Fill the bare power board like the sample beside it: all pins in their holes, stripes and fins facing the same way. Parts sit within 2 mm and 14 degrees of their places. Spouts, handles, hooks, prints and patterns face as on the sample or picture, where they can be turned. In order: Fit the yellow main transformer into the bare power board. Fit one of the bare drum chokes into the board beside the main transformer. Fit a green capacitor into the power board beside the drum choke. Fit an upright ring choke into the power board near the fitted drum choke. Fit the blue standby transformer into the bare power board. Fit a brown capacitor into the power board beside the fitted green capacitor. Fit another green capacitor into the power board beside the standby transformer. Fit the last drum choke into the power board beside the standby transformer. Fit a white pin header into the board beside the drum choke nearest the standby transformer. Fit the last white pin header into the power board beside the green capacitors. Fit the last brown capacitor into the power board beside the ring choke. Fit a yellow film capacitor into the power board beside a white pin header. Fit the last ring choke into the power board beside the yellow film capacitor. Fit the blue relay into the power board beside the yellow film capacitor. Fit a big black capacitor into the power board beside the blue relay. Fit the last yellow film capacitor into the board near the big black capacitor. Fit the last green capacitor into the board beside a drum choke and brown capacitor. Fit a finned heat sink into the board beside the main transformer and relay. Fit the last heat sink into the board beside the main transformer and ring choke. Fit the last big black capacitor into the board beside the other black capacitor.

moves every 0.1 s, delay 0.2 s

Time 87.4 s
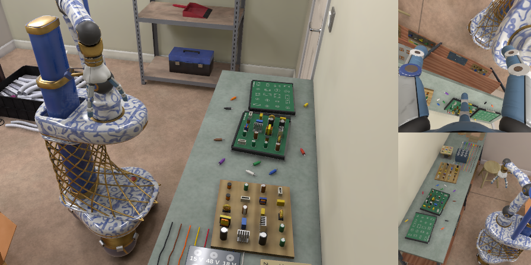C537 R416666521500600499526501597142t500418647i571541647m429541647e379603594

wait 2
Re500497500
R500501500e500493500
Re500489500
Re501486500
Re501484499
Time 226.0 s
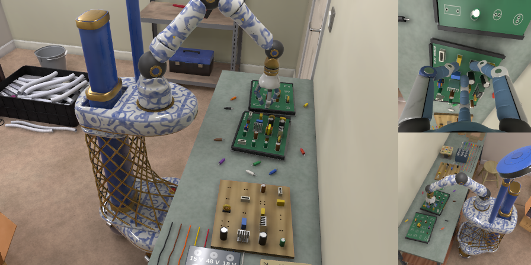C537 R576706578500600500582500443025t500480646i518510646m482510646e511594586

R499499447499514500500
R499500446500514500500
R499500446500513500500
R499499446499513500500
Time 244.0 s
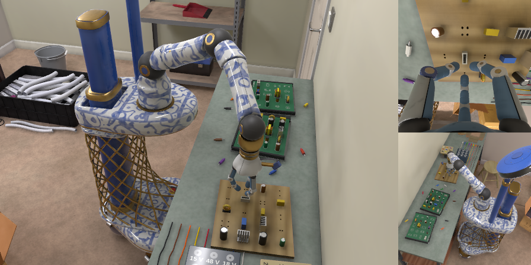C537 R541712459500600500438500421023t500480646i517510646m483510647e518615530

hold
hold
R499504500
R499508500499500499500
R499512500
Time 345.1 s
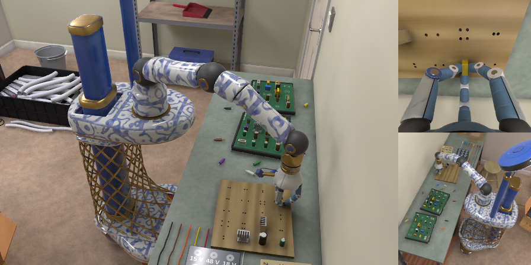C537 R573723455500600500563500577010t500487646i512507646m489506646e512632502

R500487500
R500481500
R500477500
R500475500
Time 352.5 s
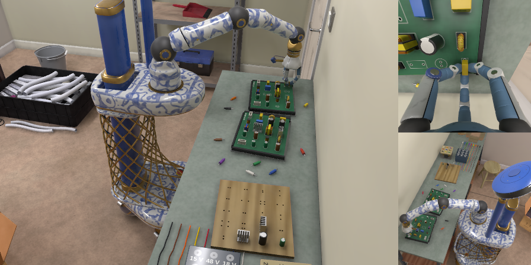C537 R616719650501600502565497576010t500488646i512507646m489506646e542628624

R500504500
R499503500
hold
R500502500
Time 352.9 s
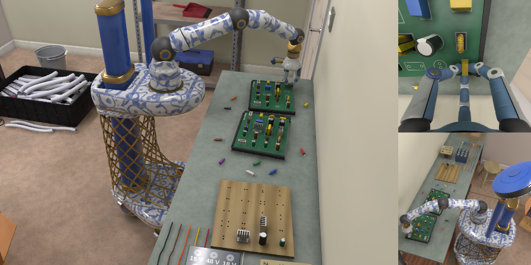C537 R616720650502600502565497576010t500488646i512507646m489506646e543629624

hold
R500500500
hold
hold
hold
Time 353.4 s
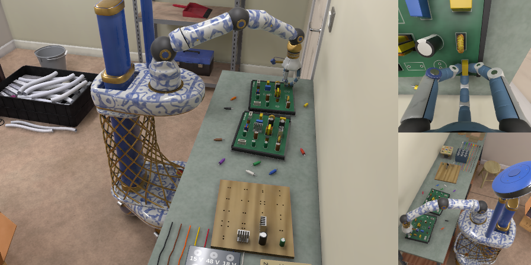C537 R616720650502600502565497576010t500488646i512507646m489506646e543629624

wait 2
Rt501506497i493494496m505497497
Rt500502499i497498499m502499499
Rt500499500i501500500m499500500
Rt500499500i501501500m499501500
Rt500498500i502501500m499501500
Rt500498500i502501500m498501500
Rt500497500i502501500m498501500
Rm497502500
Rt500498500i501500500
R500499499
hold
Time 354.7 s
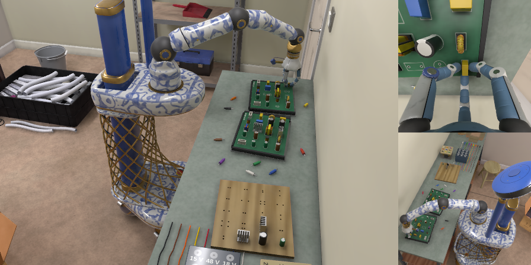C537 R616720650501600502565498576018t500483646i515509646m486508646e543629624

R500499500
Rt500499500
hold
hold
R500495500
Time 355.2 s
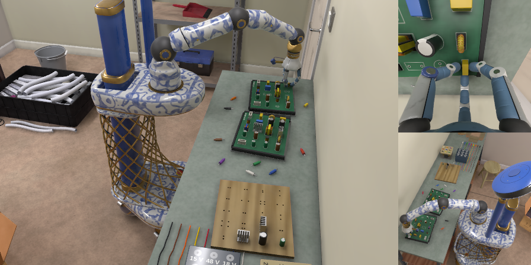C537 R616720650502600502565497576020t500482646i515509646m484509647e543628624

R500491500
R500484500
R499479498500501500500t500499500i502501500m499501500
R497475488500505500500
R495474476500510500500
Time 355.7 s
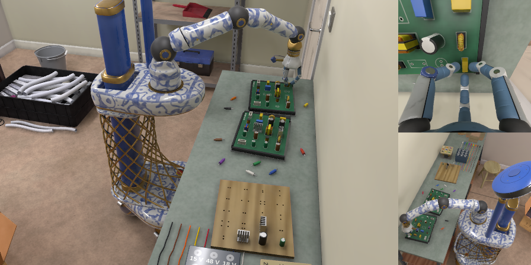C537 R616718650502600502565497576020t500481646i515509646m484509647e542627624

R492480461500514500500m499500500
R490488452500516501500
R489493447500517501500
R489496446500517501500
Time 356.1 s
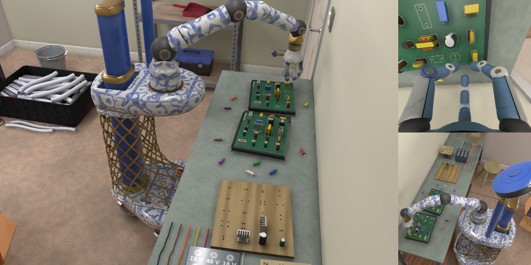C537 R614707641502600502574497567023t500481646i517510646m483510647e539617619

R489497446500517501500
R489498446500517501500
R489499446500517501500
R489499446500517501500
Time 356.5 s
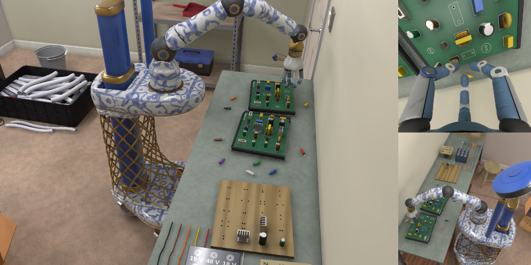C537 R609705619502600502588497547023t500481646i517510646m483510647e535608609

R489499447500517501500
R489499446499517501500
R489499447499517500500
R489499447500517500500
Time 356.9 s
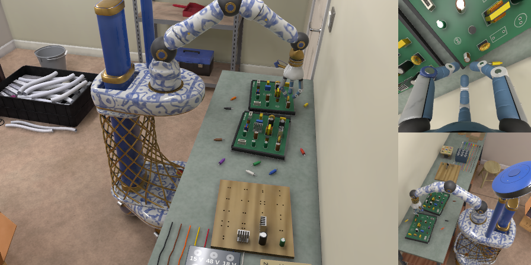C537 R605705599501600502596498527023t500481646i517510646m483510647e532605599

R489499447500516501500
R489499446500516501500
R489499447499517500500
R489499447499517500500
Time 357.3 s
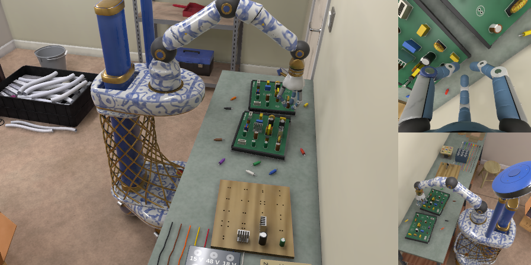C537 R600704573501600502600499500023t500481646i517510646m483510647e529604591

R490499447500517500500
R490499447500517501500
R489500446499517501500
R489500447499516500500
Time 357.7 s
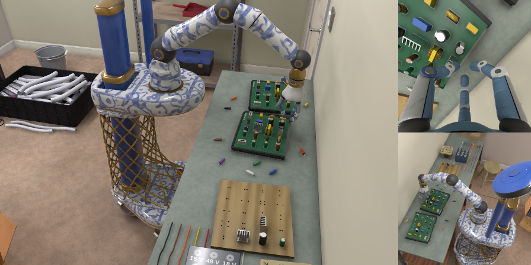C537 R596704554501600501598499478023t500481646i517510646m483510647e528606582

R489501446499517500500
R490502447500517500500
R491505451500517500500
R491507457499516500500
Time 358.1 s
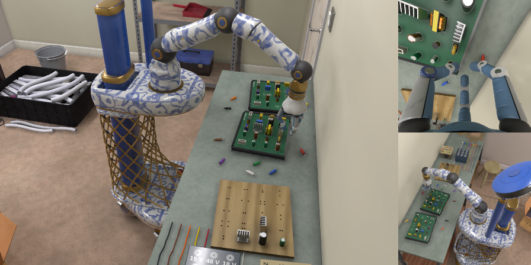C537 R592704531500600501589500455023t500481646i517510646m483510647e528613572

R493510469499514500500
R496511480499511500500
R498508490
hold
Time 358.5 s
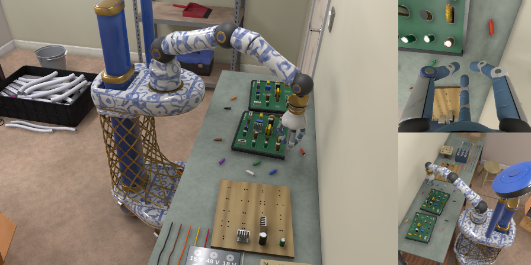C537 R587707511500600501575500433023t500481646i517510646m483510647e528623562

hold
hold
hold
B500496500
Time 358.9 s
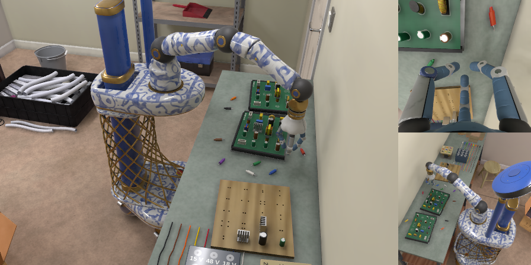C537 R587709508500600500571500430023t500481646i517510646m483510647e528625561

B500489500
B500481500
R500500499 B500474501
B500467501
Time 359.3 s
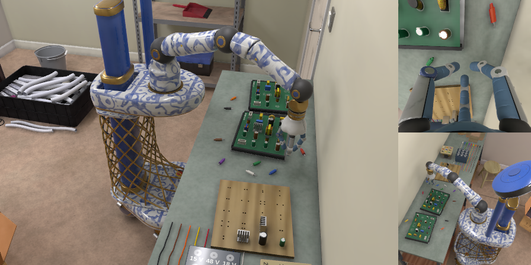C537 R586709506500600500571500430023t500481646i517510646m483510647e528625559

B500460501
B500454501
B500449501
B500445501
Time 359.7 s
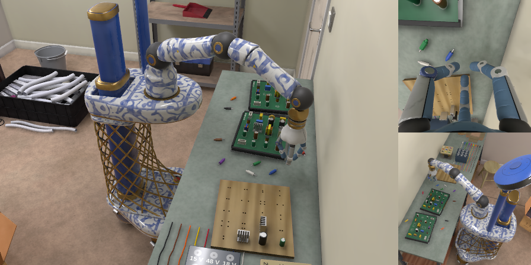C537 R583709492500600500572500430023t500481646i517510646m483510647e525625546

B500442501
B500440501
B500440501
B500439501
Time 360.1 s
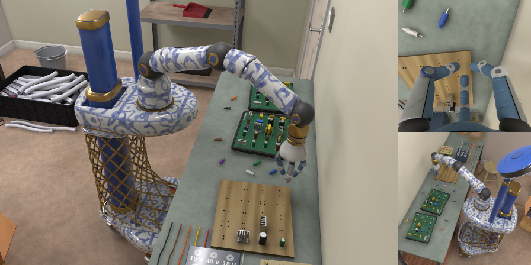C537 R578709469500600500572500430023t500481646i517510646m483510647e520625525

B500440501
B500444501
B500447501
B500451501
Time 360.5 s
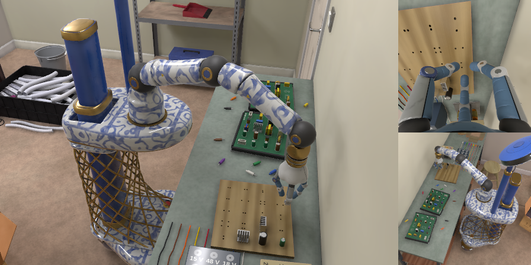C537 R573709445500600500572500431023t500481646i517510646m483510647e515625500

B500456501
B500462501
B500469500
B500477500
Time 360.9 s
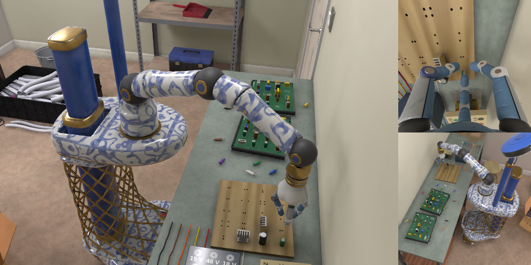C537 R569709426500600500572500431023t500481646i517510646m483510647e510625480

B500485500
B500492500
hold
hold
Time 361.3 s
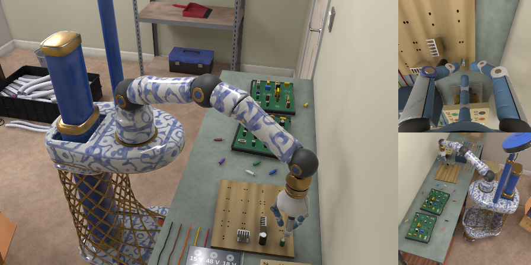C537 R567709418500600500572500431023t500481646i517510646m483510647e508625470

R498504496
R496508492500501500500
R496509493
R498507498
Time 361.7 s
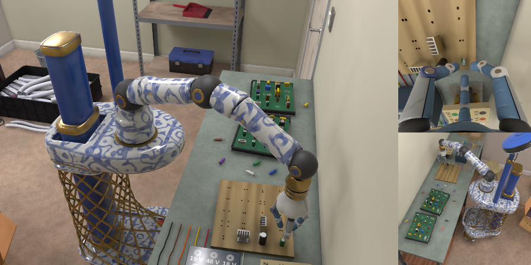C537 R566710416500600500572500431023t500481646i517510646m483510647e508625469

hold
hold
R500500500
hold
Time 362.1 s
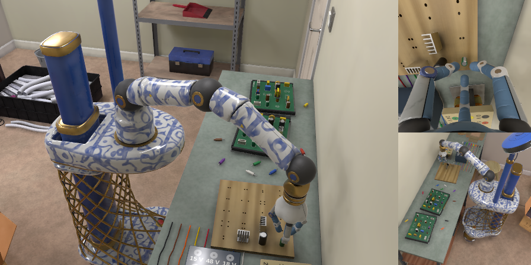C537 R566713415500600500572500430023t500481646i517510646m483510647e508627468

hold
R500504500500501500500
R499508500
R499510500
R500509500
R500509500
R500509500
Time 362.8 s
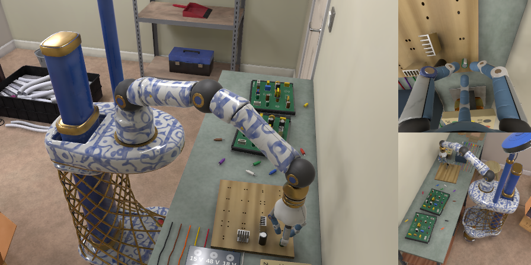C537 R565715415500600500571500430023t500481646i517510646m483510647e508628468

R500509500
R500509500
R500507500
R500504500
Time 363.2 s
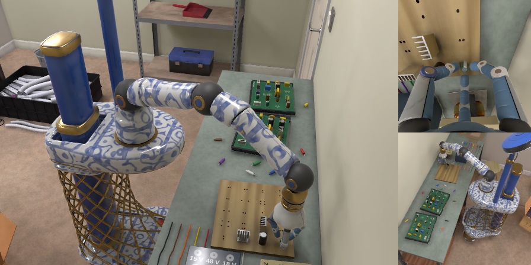C537 R565719415500600500571500430023t500481646i517510646m483510647e508630467

hold
hold
Rt500502500i498499500m502499500
Rt500504500i496498500m504498500
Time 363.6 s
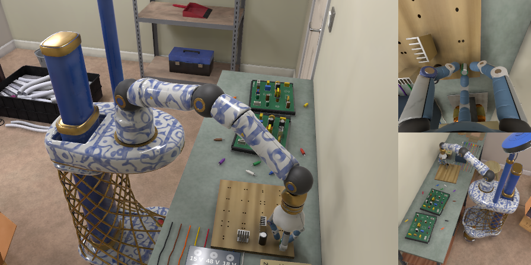C537 R566721415500600500571500430023t500481646i517510646m483510647e509631467

hold
Rt500504500i496497500m504497500
Rt500504500i496497500m504497500
Rt500504500i496497500m504497500
Rt500501500i498499499m502499499
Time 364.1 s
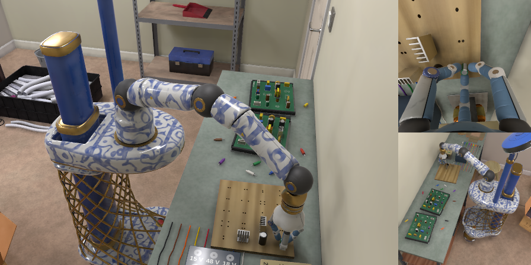C537 R566721415500600500571500430015t500485646i514508647m487508647e509631467

Rt500503498i494497497m506497497
Rt500507496i490495494m510494494
hold
Ri491495495
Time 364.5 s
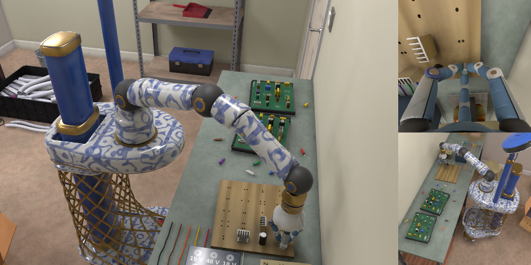C537 R566721415500600500571500430012t500486647i512507647m488507647e509631467

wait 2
R500498500
R500495500
R500490500
R500486500
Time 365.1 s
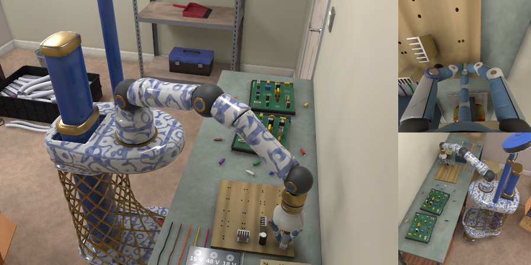C537 R566721415500600500571500430011t500487646i511507646m488506647e509631467

R500480500
R500476500
R500475500
R500479500
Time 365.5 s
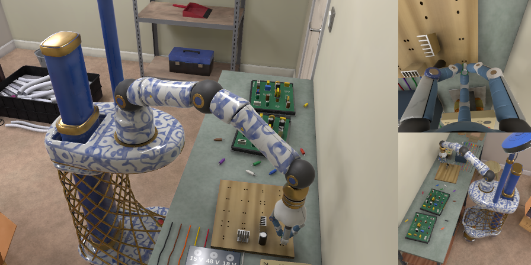C537 R566714415500600500571500430011t500487646i511507646m488506647e508628468

R500487500500500501500
hold
hold
hold
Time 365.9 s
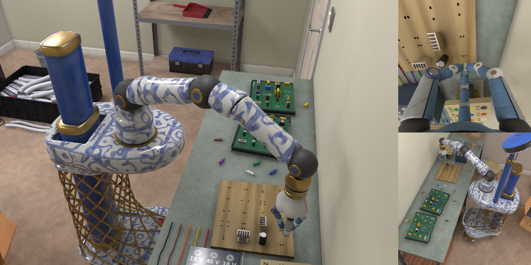C537 R566707415500600500571500430011t500487646i511507646m488506647e507625468

hold
B500507500
B500518500
B500532500
R500499502 B500542500
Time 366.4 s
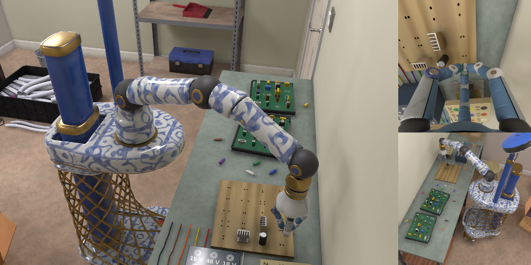C537 R566707415499600500571500430011t500487646i511507646m488506647e507625469

B500549500
B500551500
B500550500
B499544500
